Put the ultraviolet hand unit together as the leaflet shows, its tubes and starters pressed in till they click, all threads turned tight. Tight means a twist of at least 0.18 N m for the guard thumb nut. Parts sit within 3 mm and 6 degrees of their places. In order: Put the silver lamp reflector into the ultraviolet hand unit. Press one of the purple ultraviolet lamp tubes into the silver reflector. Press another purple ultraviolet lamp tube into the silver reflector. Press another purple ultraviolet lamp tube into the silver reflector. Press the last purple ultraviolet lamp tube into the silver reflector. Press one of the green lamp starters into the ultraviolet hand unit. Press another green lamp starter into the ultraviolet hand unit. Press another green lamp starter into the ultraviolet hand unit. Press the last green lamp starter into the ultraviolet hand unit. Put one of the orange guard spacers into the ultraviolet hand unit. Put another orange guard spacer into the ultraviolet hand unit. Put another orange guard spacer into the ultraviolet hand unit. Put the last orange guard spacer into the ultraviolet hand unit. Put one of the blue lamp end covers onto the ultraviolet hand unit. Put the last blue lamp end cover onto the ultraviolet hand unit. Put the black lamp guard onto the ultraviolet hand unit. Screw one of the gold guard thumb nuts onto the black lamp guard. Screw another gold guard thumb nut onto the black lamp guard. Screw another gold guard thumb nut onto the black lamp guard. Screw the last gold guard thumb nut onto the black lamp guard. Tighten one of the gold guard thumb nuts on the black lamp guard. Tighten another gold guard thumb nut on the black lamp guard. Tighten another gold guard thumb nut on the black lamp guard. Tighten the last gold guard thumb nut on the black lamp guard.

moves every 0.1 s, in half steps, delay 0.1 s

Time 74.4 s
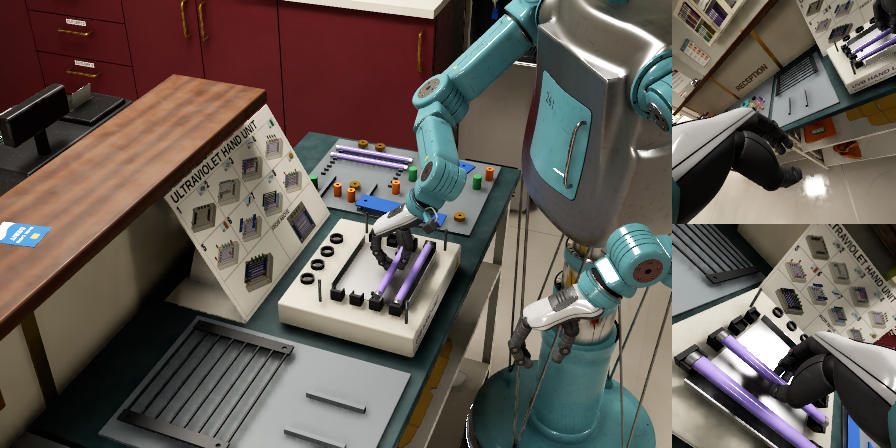C534 R526743575510599496409511540010t515535624i523560625m507560625e553687639 L574715477500600500600500504030t515476624i523431625m507430625e666686489

R500502500t500499500i500501500m500501500
R498482501t500499500i500501500m500502500
R496468501t501505499i500499500m499499500
R498476500t502517495i499493498m499492498
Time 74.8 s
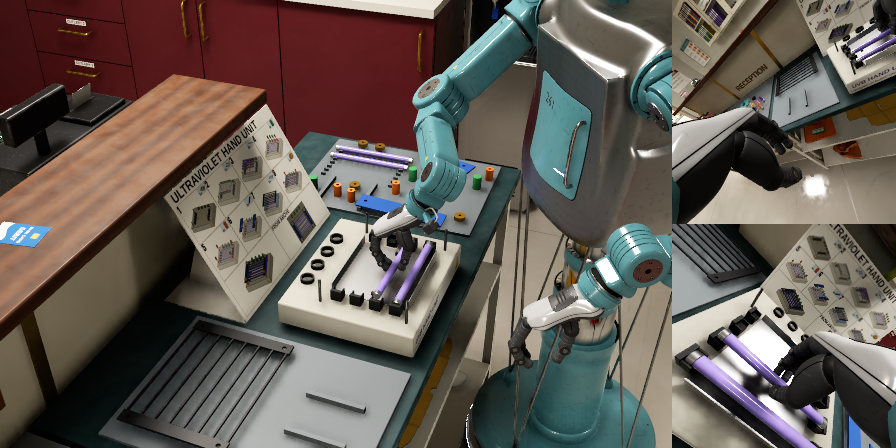C534 R525742575510599496409510539014t515533624i523562625m507562625e553687639 L574715477500600500600500504030t515476624i523431625m507430625e666686489

R500494498t503528488i498487495m499487494
R502502499t503530487i498484494m499485493
hold
R502502500
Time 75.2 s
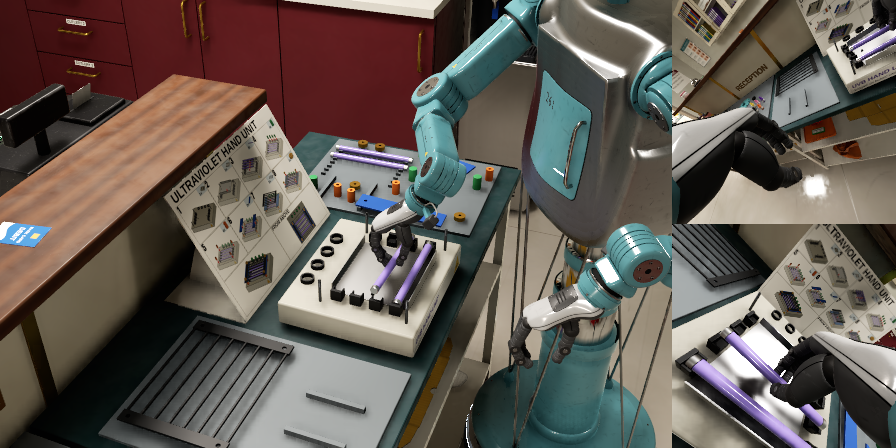C534 R526741575510599496409511539009t515536624i524561625m506561625e553686639 L574715477500600500600500504030t515476624i523431625m507430625e666686489

R502504500
R502512500
R501520502
R501522502
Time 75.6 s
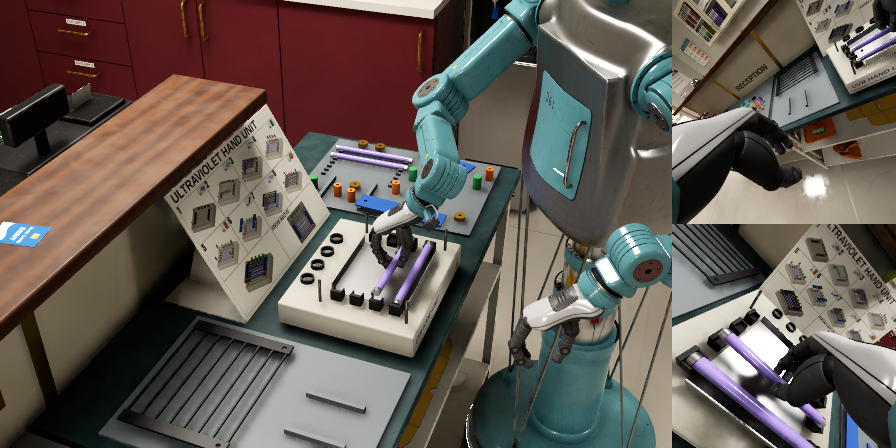C534 R526742575510599496409510539009t515536624i524560625m506561625e553687639 L574715477500600500600500504030t515476624i523431625m507430625e666686489

R501520502t502522491i498489496m500489495
R504514501t501508498i499496499m500496499
R502504500t500499500i500501500m500501500
R500488500t500499500i500501500m499501500e492490500
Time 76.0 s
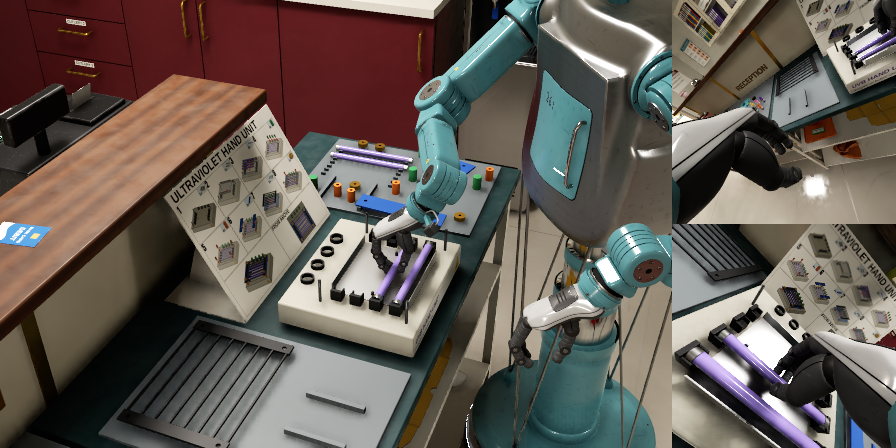C534 R526745575509599496409510539010t515535624i524561625m506561625e554688639 L575715477500600500600500504030t515476624i523431625m507430625e666686489

R498470500t500499500i500502500m500502500
R494470499t500499500i500502500m500502500
R494482499
hold
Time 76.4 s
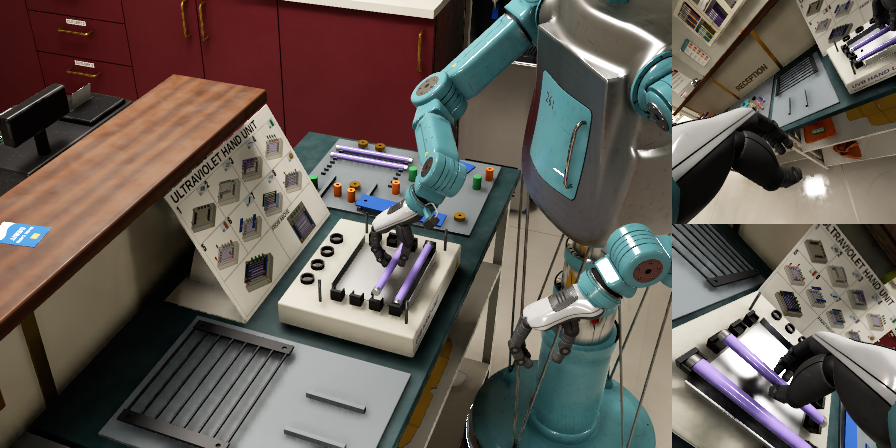C534 R525740575510599496409510539015t515533624i524564625m506564625e552686640 L574715477500600500600500504030t515476624i523431625m507430625e666686489

R500502500t500497500i500499500
R502518500m500499500
R502532500t500503500i500498500m500498500
R502526499t500505500i500495500m500496500
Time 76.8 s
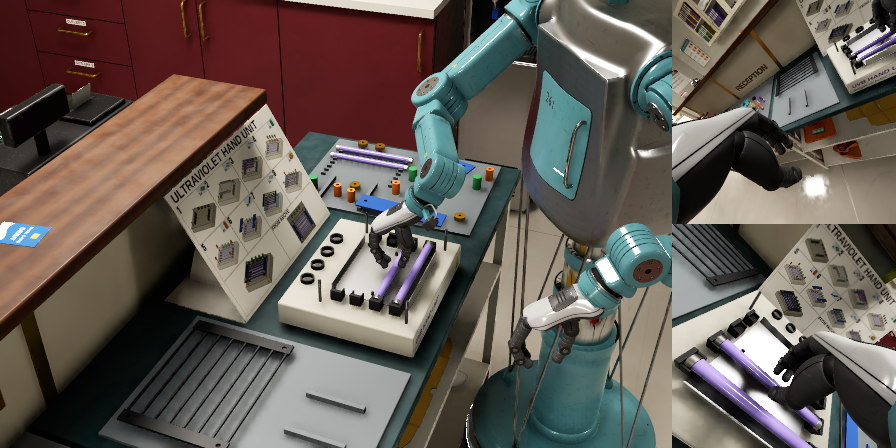C534 R525742575510599496409511539017t515531624i524563625m506564625e553686639 L574715477500600500600500504030t515476624i523431625m507430625e666686489

R500512498m500496500
Rt500499500i499500500m500495500
Rt501511496i498495498m500496498
R502500500t502523491i498491496m500492496
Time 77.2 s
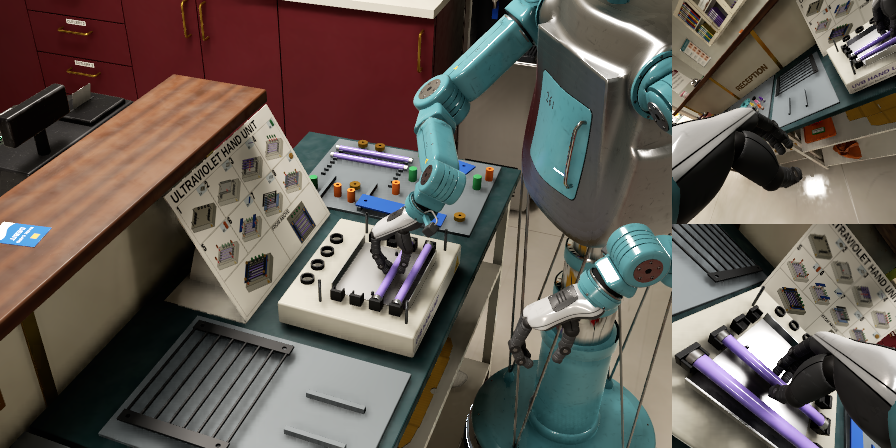C534 R525745575510599496409510539013t515532625i524561625m506560626e554687639 L574715477500600500600500504030t515476624i523431625m507430625e666686489

R502496500t503528489i498488496m500491495
Rt503527489i498488496m499489495
Rt503527488i498487495m499488494
Rt503525489
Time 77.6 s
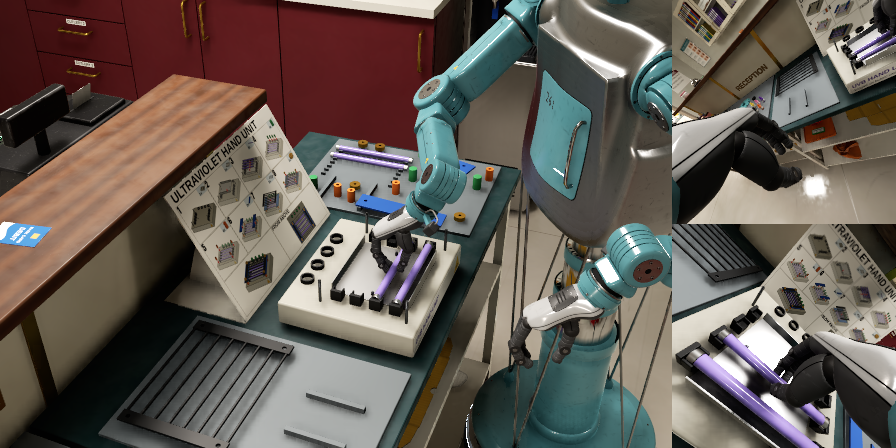C534 R526744575510599496409511539009t515536624i523561625m506561625e554687639 L574715477500600500600500504030t515476624i523431625m507430625e666686489

Rt503524490i498487495m500489494
hold
R500492500t503522491i498489496m499490495
R500480500t502522491
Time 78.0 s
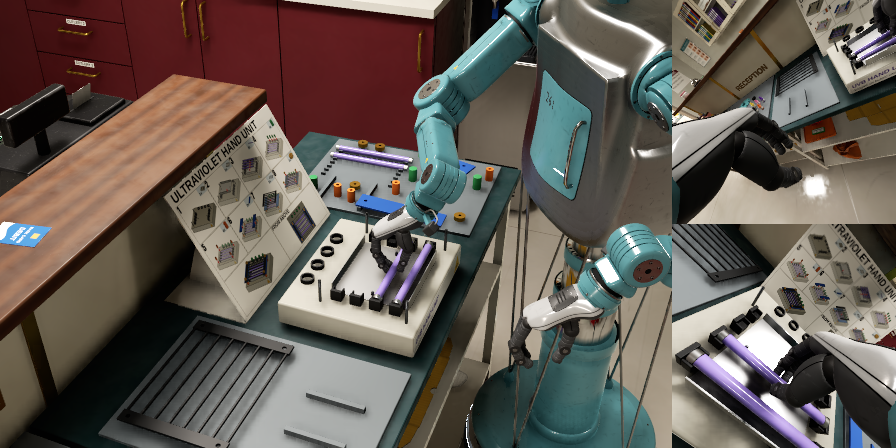C534 R526744575510599496409511539009t515536624i524560625m507560625e554687639 L574715477500600500600500504030t515476624i523431625m507430625e666686489

R498478500t502521491m499490496
hold
R500496500
hold
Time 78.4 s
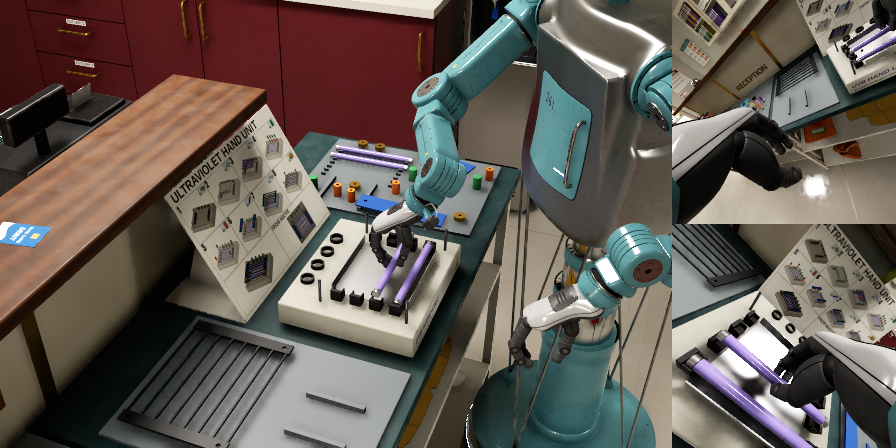C534 R526741575510599496409511539010t515536624i524560625m506561625e553686639 L574715477500600500600500504030t515476624i523431625m507430625e666686489

hold
Rt503523491i498488496m500489495
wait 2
R500518500500502500500
R502530500500504498500t502517494i499491497m499492496
R502524500t501506498i500497499m499497499
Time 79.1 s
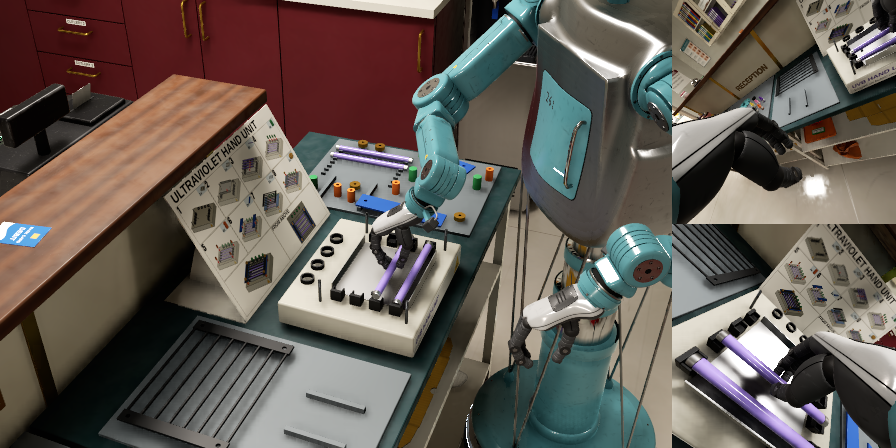C534 R526743575510599496409511540010t515536624i523560625m507561625e553687639 L574715477500600500600500504030t515476624i523431625m507430625e666686489

Rt500499500i500501500m500501500
Rt500499500i500502500m500501500
Rt500499500m500502500
Rm500501500
R500498500t500499500i500502500m500502500
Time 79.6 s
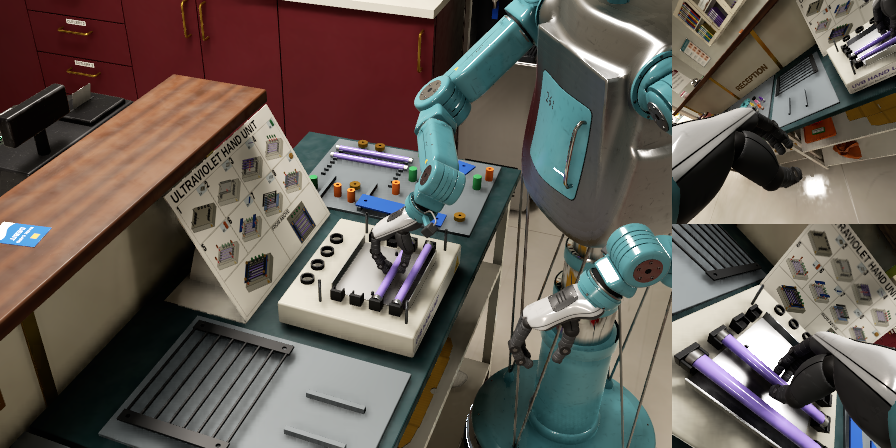C534 R526745575511599496409511541014t515533624i524562625m507562625e554688639 L574715477500600500600500504030t515476624i523431625m507430625e666686489

R498482501
R496468501t500502500i500497500m500497500
R498476500t500504500i500495500m500495500
R500492498i500495500
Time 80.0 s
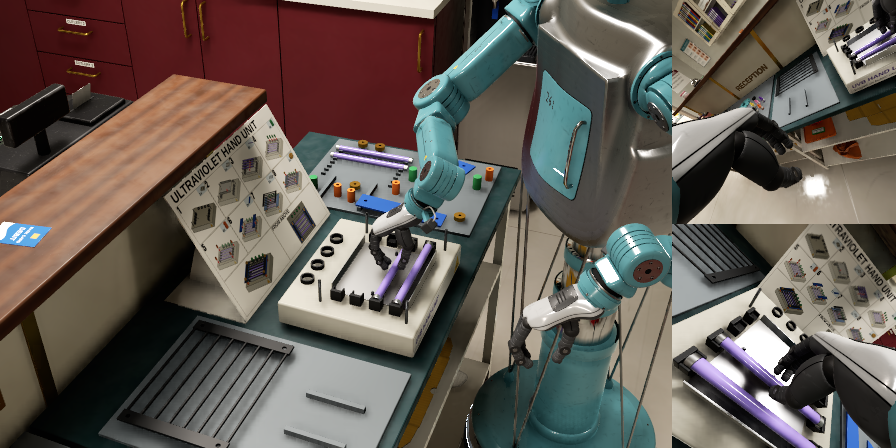C534 R525742575511599496409511541015t515533624i524563625m507564625e553687639 L574715477500600500600500504030t515476624i523431625m507430625e666686489

R502502499t500504500i500495500m500495500
R502502499t500503500i500495500m500495500
Rt500503500i500495500m500495500e497494497
R500502500t500504500i500494500m500495500
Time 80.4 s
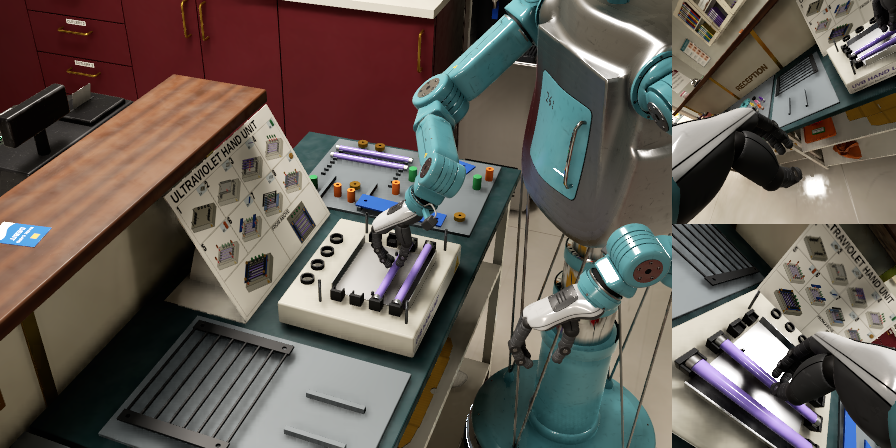C534 R526741575511599496409511541004t515538624i524557626m507557625e553687639 L574715477500600500600500504030t515476624i523431625m507430625e666686489

R500512500i500495500m500495500
R503524503t500504500
R508530502t501511496i498493497m499495498
R510534502t502517493i497491496m499494497
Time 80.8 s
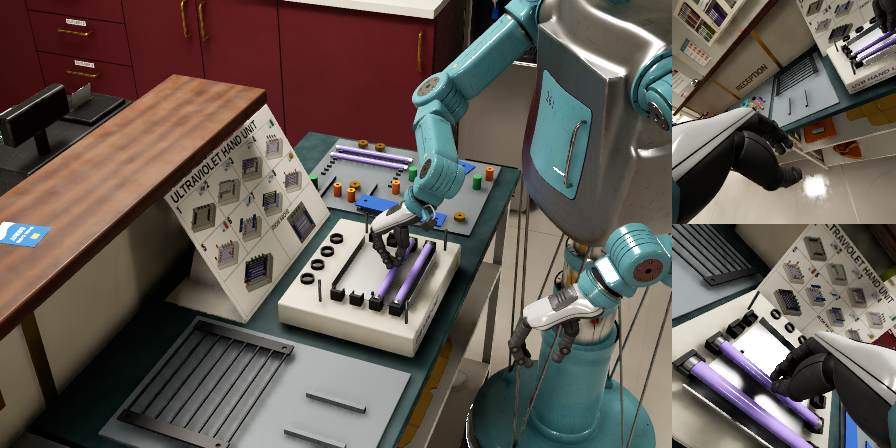C534 R525741575510599496409510541000t515541625i524551626m507550624e553686639 L574715477500600500600500504030t515476624i523431625m507430625e666686489

R512534503t501510495i499497498m500499500
R512532503t501498499i500508501m500508502
R510514500t500490500i501512501m500513503
R506494499t500488501i501513501m500515504
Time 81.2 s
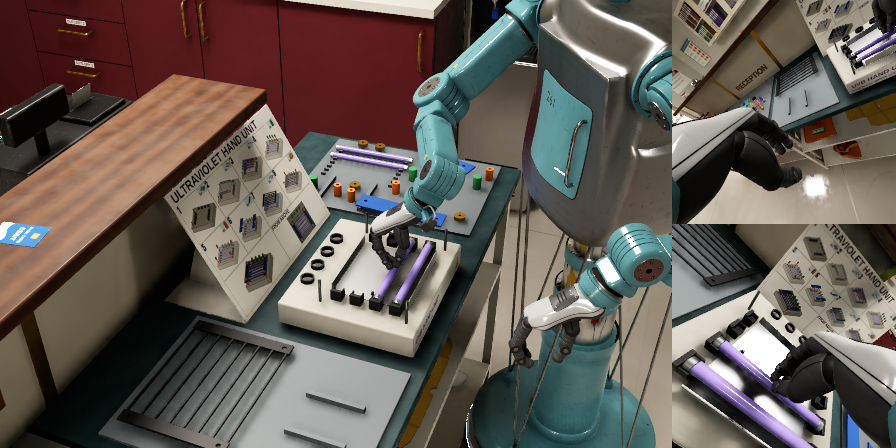C534 R525742575509599496409510541000t515541623i524551625m506550622e553686639 L575715477500600500600500504030t515476624i523431625m507430625e666686489

R502488500t500488502i501512500m500515505
R496488501t500495500i499506499
Rt500499500i499501500m500501500
R498500500t500501500m500498499
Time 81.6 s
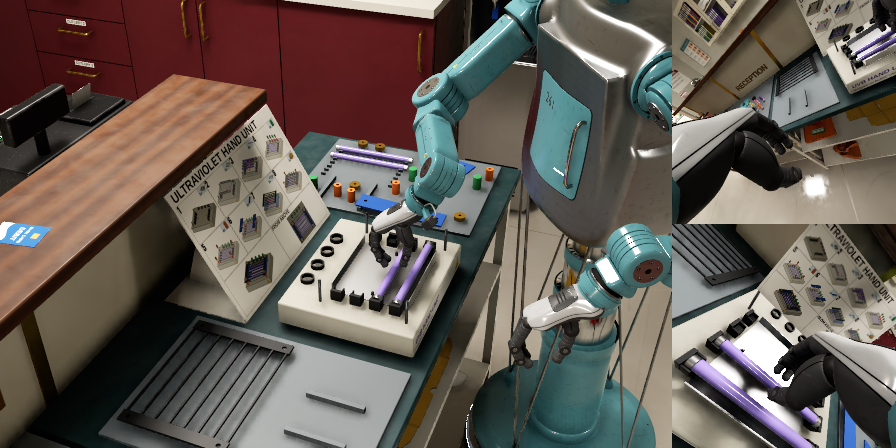C534 R526740575511599496409511541022t515529625i524565625m506566626e553686639 L574715477500600500600500504030t515476624i523431625m507430625e666686489

R500516500i500498500m500497499
R504532499t500503500i500497500m500497500
R504526499t500505500i500494500m500495500
R502512499t500505500
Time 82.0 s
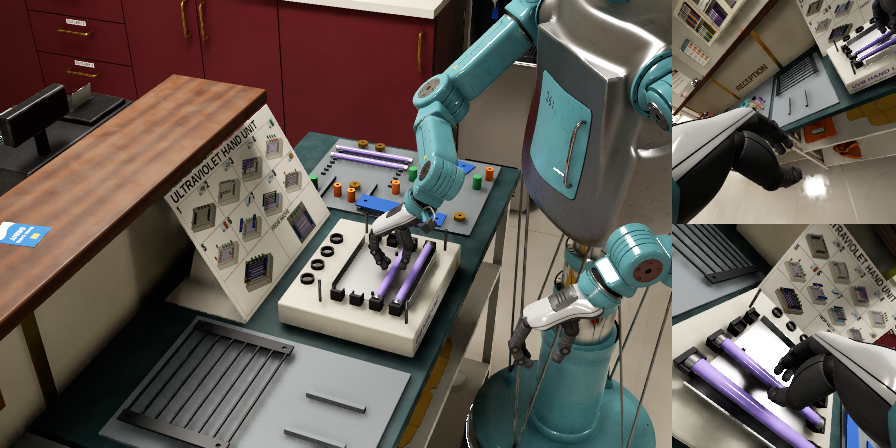C534 R526743575511599496409511541018t515530625i524564625m506564625e554687639 L574715477500600500600500504030t515476624i523431625m507430625e666686489

R500504500t500505500i500497500m500495500
Rt501507497i499496498m500497498
R502500500t502517493i498492496m500493496
R502496500t503522491i498489496m500491495
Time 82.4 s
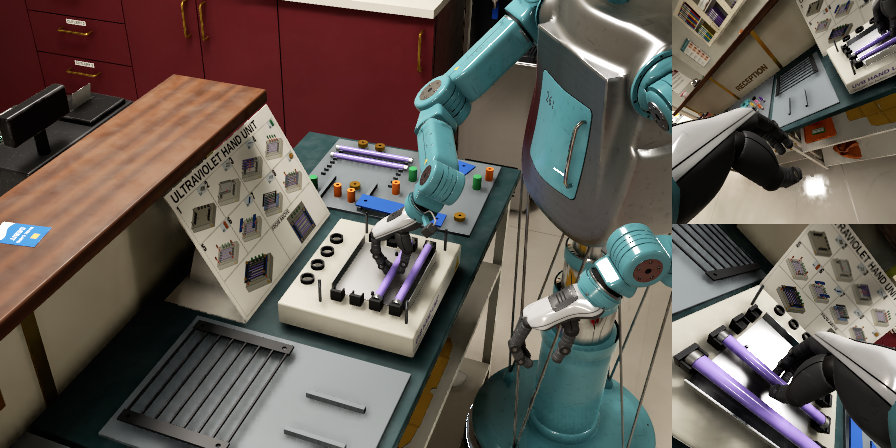C534 R526745575510599496409511541012t515534624i524560625m506561625e554688638 L574715477500600500600500504030t515476624i523431625m507430625e666686489

R500496500t503523491i498488496m499489495
Rt503526488i498485494m499487493
Rt503527488
Ri498484494m499486494
Ri497485494
Rt501514495i498492497m500493497
R500498500t500501500i499500500m501500500
R500500500t500499500i500501500m501501500
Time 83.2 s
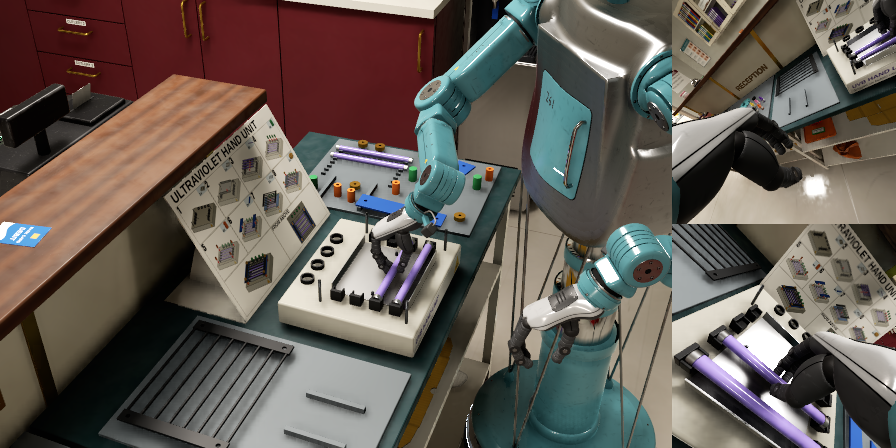C534 R526745575511599496409511541010t515535624i523560625m506560625e554688639 L574715477500600500600500504030t515476624i523431625m507430625e666686489

Rt500499500i500502500m500502500
R500488500t500499499m500502499
R498464501e485484503
R498438510500498500500t500497500i500502500m500502500e476476515
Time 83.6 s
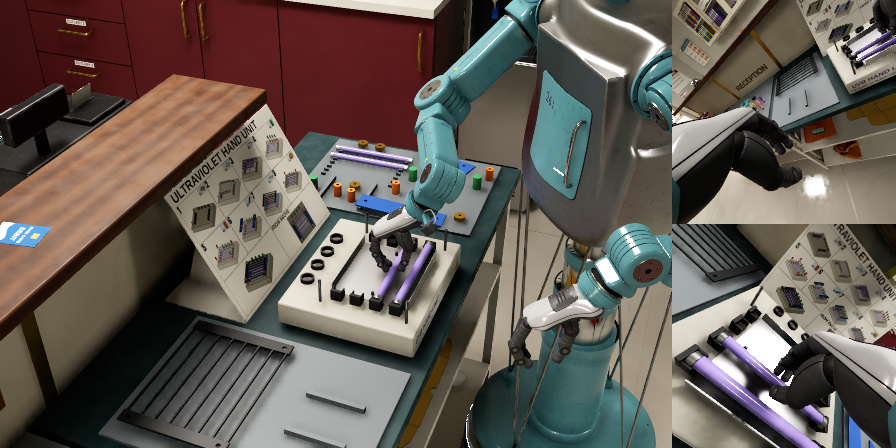C534 R526743575511599496409511541014t515533624i523562625m507563625e554687639 L574715477500600500600500504030t515476624i523431625m507430625e666686489

R496416524501492502500t500496501i500503500e470472532
R495424554500482502500e467478568
R490458594500470502500m500501500e472486617
R488488620500462500500t500499500e483488650
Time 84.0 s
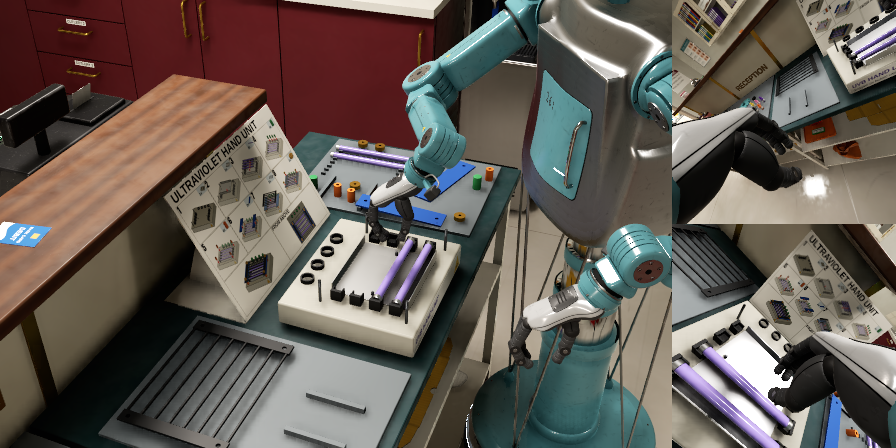C534 R525728583509600497406510532020t515529624i523565625m507564625e548682646 L574715477500600500600500504030t515476624i523431625m507430625e666686489

R490500629500458500500t500499500e499482662
R490500629500456502500e515472664
R490500629500456502500e532462662
R488500629500458502500e548452655
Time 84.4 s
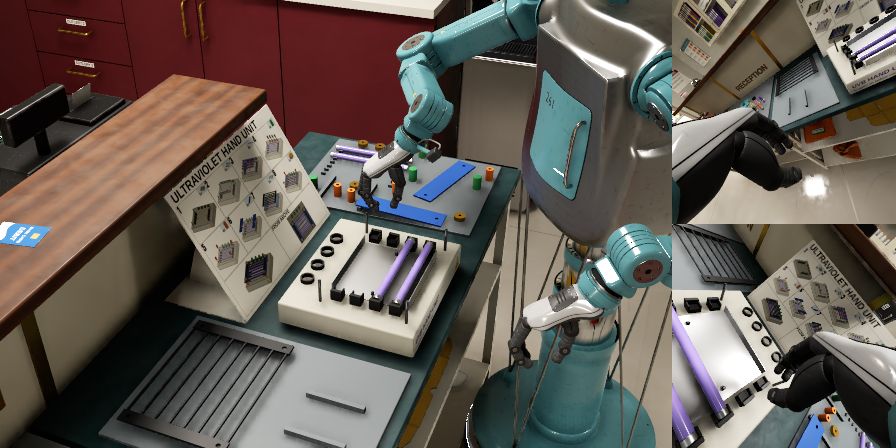C534 R522727609508600499400508502021t515529624i523565625m507565625e547679679 L574715477500600500600500504030t515476624i523431625m507430625e666686489

R488500629500458502500e564442647
R488500629500458502500e575432635
R488500629498458501500e585428619
R488500629498458501500e588426599
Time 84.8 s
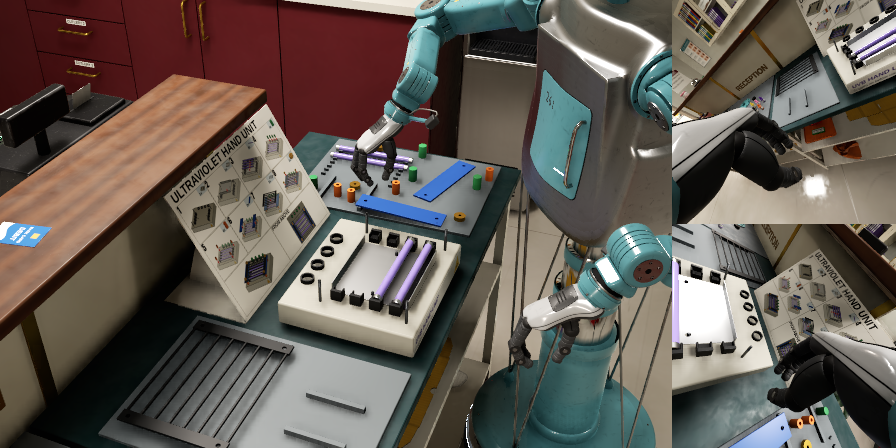C534 R520727636507600501404507471021t515529624i523565625m507565625e559667709 L574715477500600500600500504030t515476624i523431625m507430625e666686489

R488500631497458503500
R489500623497460503500
R490500613500464502500
R490500604500466502500
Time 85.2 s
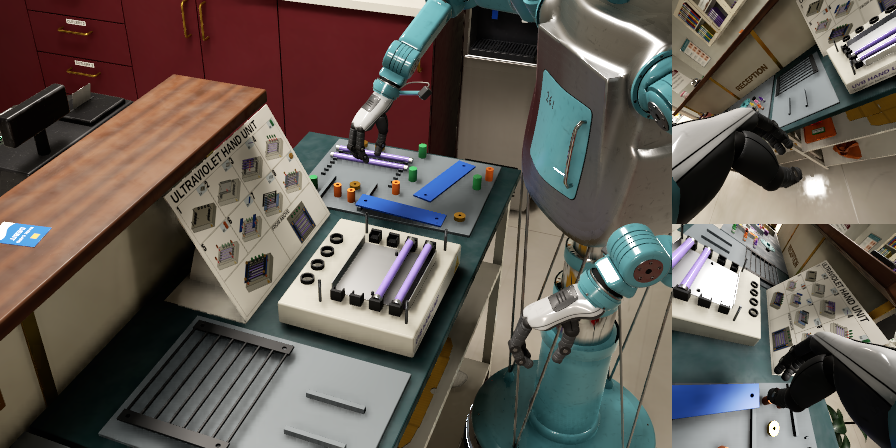C534 R517727662505600501417504445021t515529624i523565625m507565625e577653726 L574715477500600500600500504030t515476624i523431625m507430625e666686489

R491500601499466504500
R492500597499466504500
R492500597500466502500
R490500602500464502500
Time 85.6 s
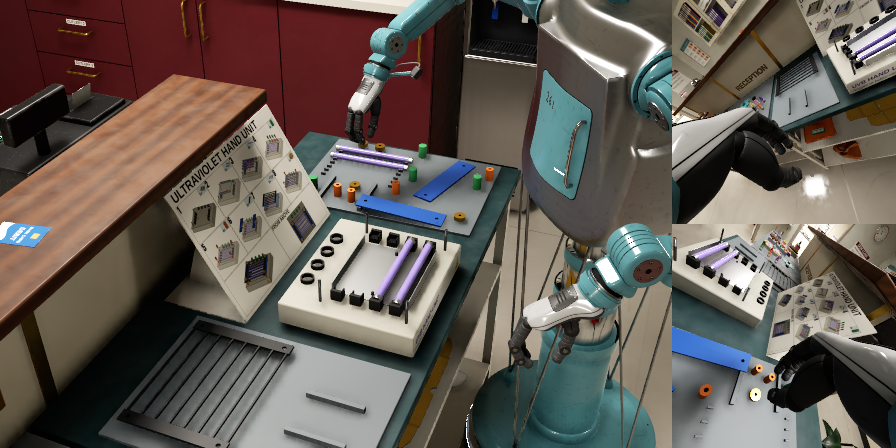C534 R515727683502600501432502427021t515529624i523565625m507565625e585646731 L574715477500600500600500504030t515476624i523431625m507430625e666686489

R491504607498464501500
R491516607498462501500
R491532601499464504500
R493558574499474504500
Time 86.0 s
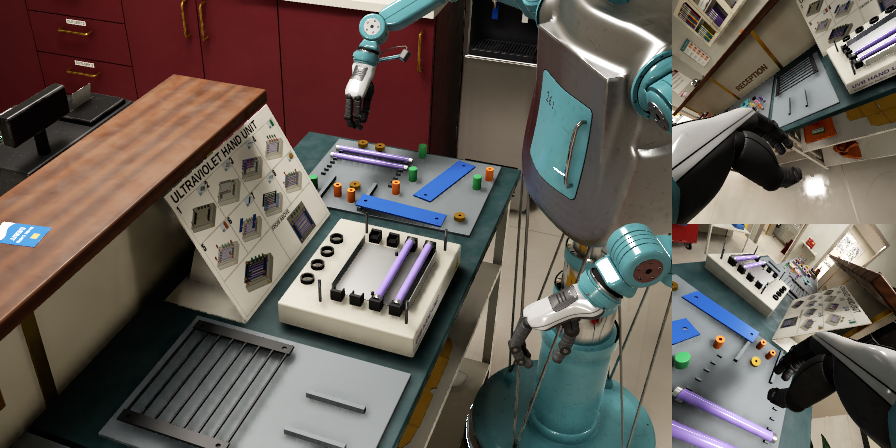C534 R513730706501600500453501412021t515529624i523565625m507565625e584647730 L574715477500600500600500504030t515476624i523431625m507430625e666686489

R494578542500486502500
R498584518502494500500
R499574506e473540475
R500544500e483520486
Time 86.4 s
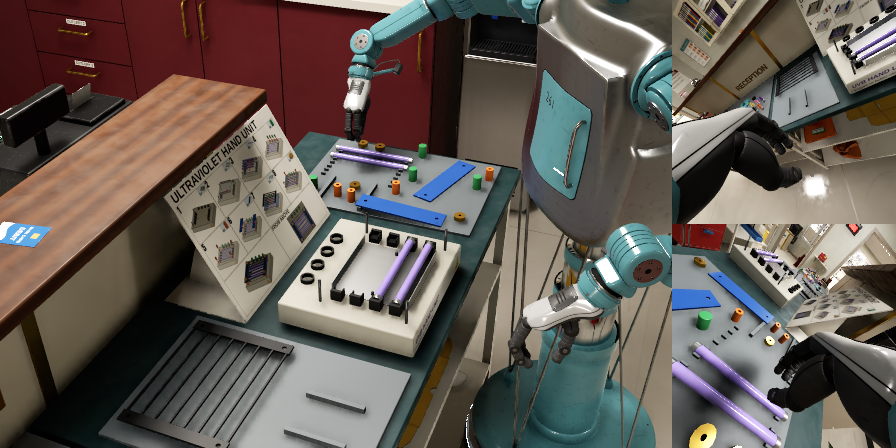C534 R512745714500600499461499408021t515529624i523565625m507565625e576657725 L574715477500600500600500504030t515476624i523431625m507430625e666686489

R500516500
hold
hold
hold
hold
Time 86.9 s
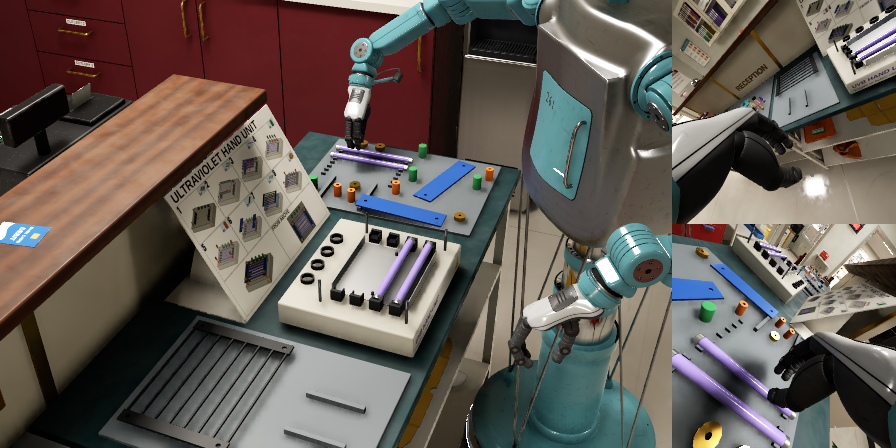C534 R512749714500600500461500408021t515529624i523565625m507565625e574660723 L574715477500600500600500504030t515476624i523431625m507430625e666686489

R514498495
R525498489
R521500491
R507500496
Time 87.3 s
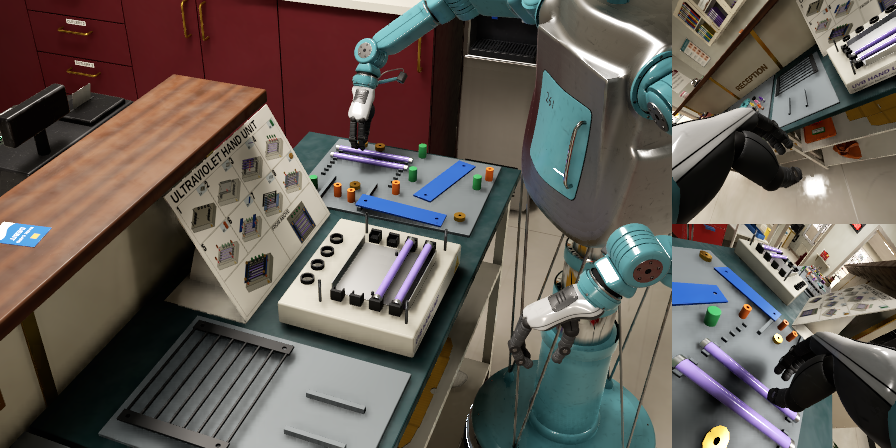C534 R515748712500600500461500408021t515529624i523565625m507565625e576658725 L574715477500600500600500504030t515476624i523431625m507430625e666686489

hold
hold
hold
R500526500
R498552501
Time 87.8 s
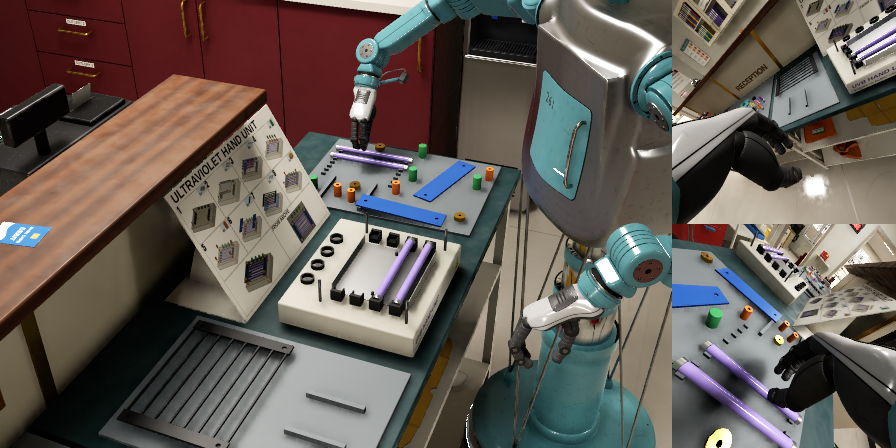C534 R516749712500600500461500408021t515529624i523565625m507565625e577658725 L574715477500600500600500504030t515476624i523431625m507430625e666686489

R498558500e485552476
R500546500e492546480
R502528500
R500510500t500503500i500497500m500498500
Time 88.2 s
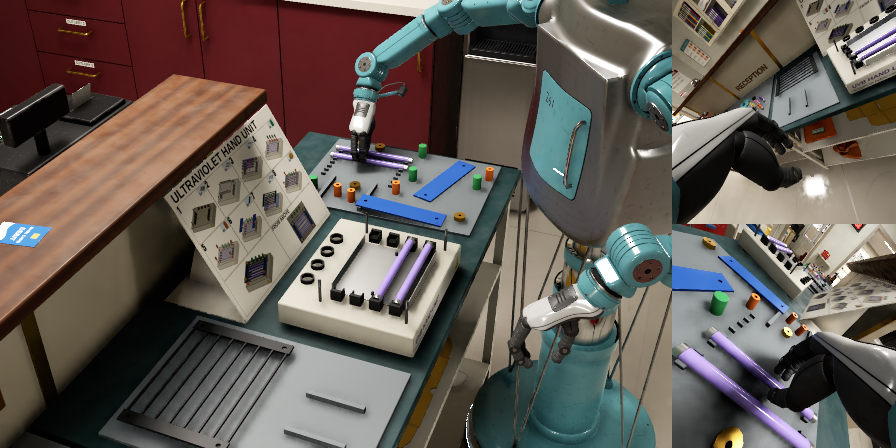C534 R515759712500600500461500408021t515529624i523565625m507565625e574667721 L574715477500600500600500504030t515476624i523431625m507430625e666686489

Rt500505500i500495500m500496500
R500500500500500498500
Rt500504500i500496500m500496500
Rt500503499i500498499m499499499
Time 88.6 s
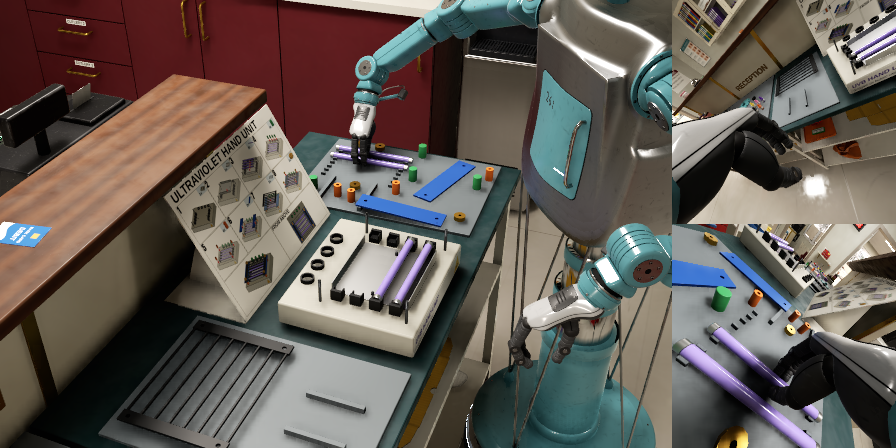C534 R515760712500600500461500408014t515532624i523562626m507562625e574668720 L574715477500600500600500504030t515476624i523431625m507430625e666686489

Rt501509497i500496498m499497498
Rt502514495i499494498m499495498
Ri499494498m500495498
R500496500t501513496i499493498m500494498
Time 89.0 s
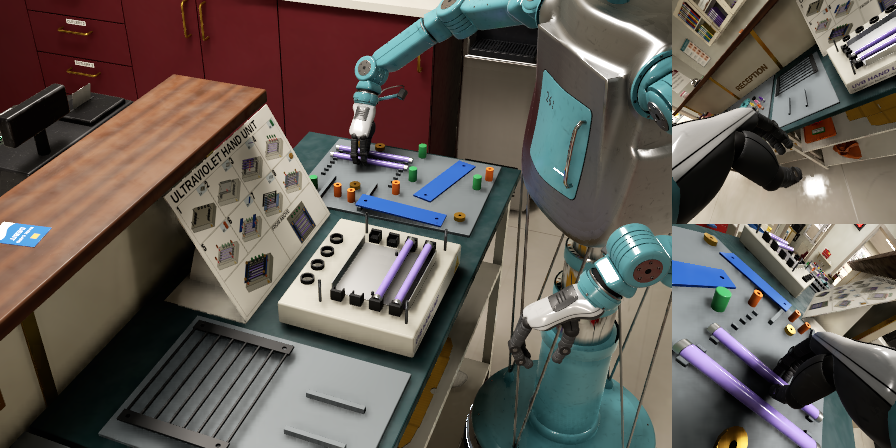C534 R515760712501600500461500408011t515535624i524561625m506561624e574668720 L574715477500600500600500504030t515476624i523431625m507430625e666686489

R500480500i499492497
R500458500
R500428500
R499402498
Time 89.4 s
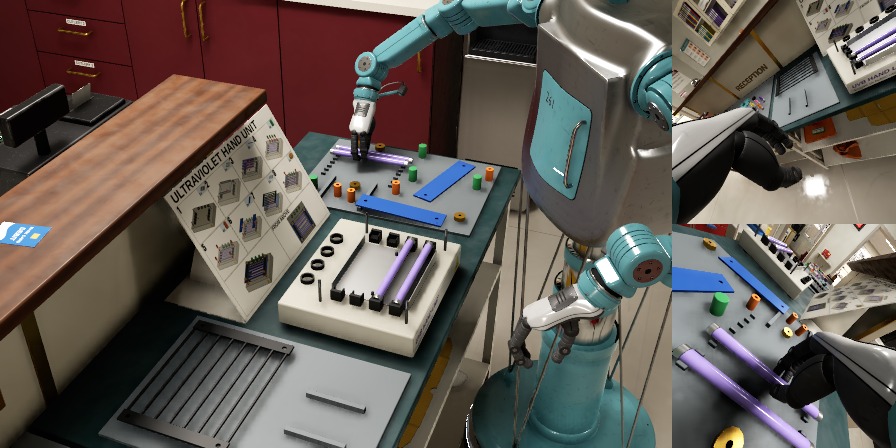C534 R515756712501600500461500408010t515535624i524560625m506561624e575665722 L574715477500600500600500504030t515476624i523431625m507430625e666686489

R500384484500506502500
R499384463497514503500
R497414425496526507500
R498452397495536511500
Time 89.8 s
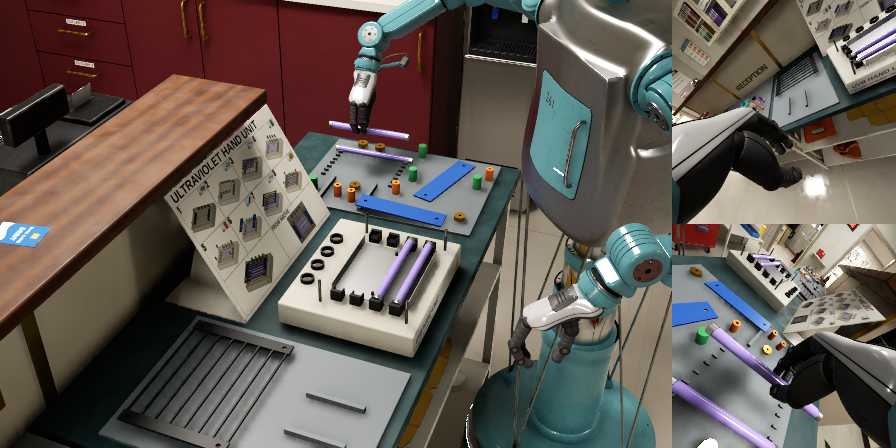C534 R515734709499600500457500410010t515535624i524560625m506561624e584650730 L574715477500600500600500504030t515476624i523431625m507430625e666686489

R499480401493534511500
R498494423494526509500
R498500438496522507500
R498500440497520505500
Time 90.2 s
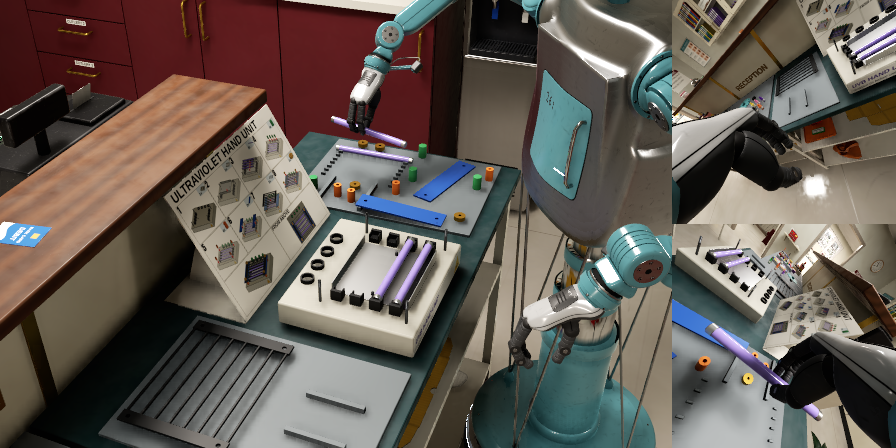C534 R514727690492600499438494422010t515535624i524560625m506561624e589644732 L574715477500600500600500504030t515476624i523431625m507430625e666686489

R498500440497520505500
R499500442497520505500
R501500445497518505500
R498500448497518505500
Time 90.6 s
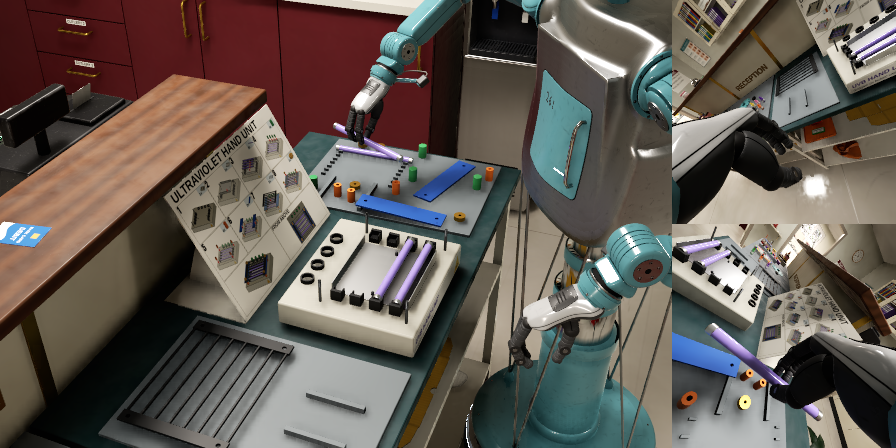C534 R514727678487599498428490432010t515535624i524560625m506561624e587646732 L574715477500600500600500504030t515476624i523431625m507430625e666686489

R497500450497518505500
R496502437496524507500
R496502404495534511500
R492500377494544515500e452612452
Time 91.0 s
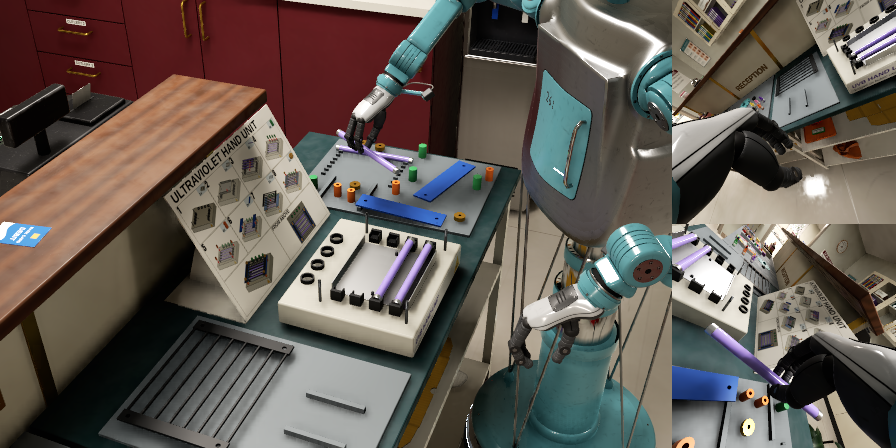C534 R514728666483599498420485442010t515535624i524560625m506561624e584651730 L574715477500600500600500504030t515476624i523431625m507430625e666686489

R491498366494548517500e444640423
R493498367494550515500e443648392
R493498365494548515500e444640361
R495500365494548515500e452624337
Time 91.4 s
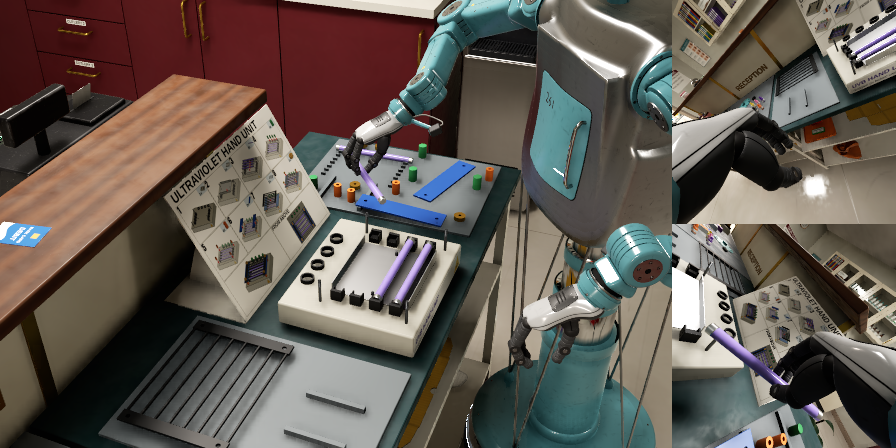C534 R512728640473596501408474472010t515535624i524560625m506561624e573677715 L574715477500600500600500504030t515476624i523431625m507430625e666686489

R495502365496548516500e461602318
R495502363496548516500e471576308
R495500363497546514500e483548303
R496504368495544513500e496522308
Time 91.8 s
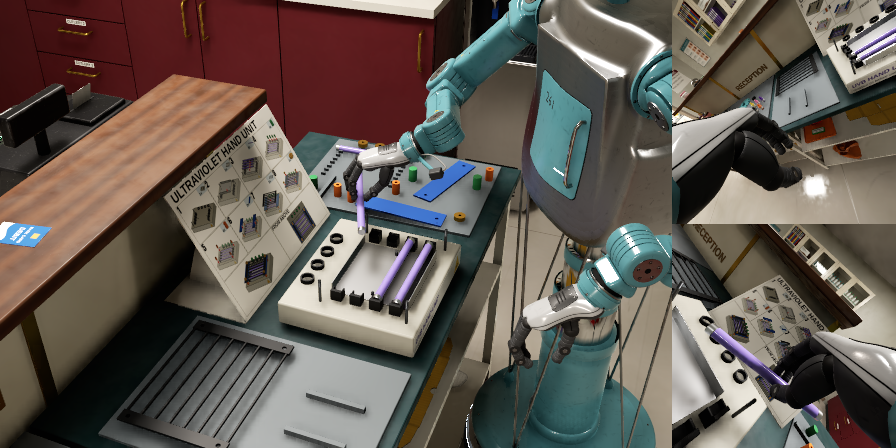C534 R510728612465593508407464506010t515535624i524560625m506561624e565699679 L574715477500600500600500504030t515476624i523431625m507430625e666686489

R498518376495540513500e509502323
R499536401495532511500e508484360
R500554447499518506500e500480422
R499556485e494488474
